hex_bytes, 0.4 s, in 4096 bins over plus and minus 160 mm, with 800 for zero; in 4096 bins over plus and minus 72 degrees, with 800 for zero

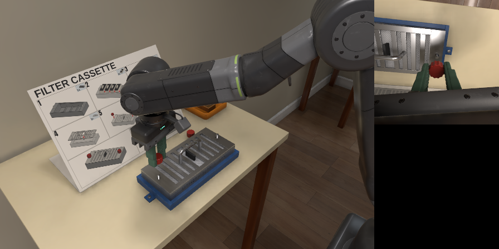R -75 519 548, 0 100 0, -56 0 -83, 26. Base. Camera 1496, 0 60 80, 100 0 0

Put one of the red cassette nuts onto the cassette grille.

7FF7FE9AE800800800DCE800800800
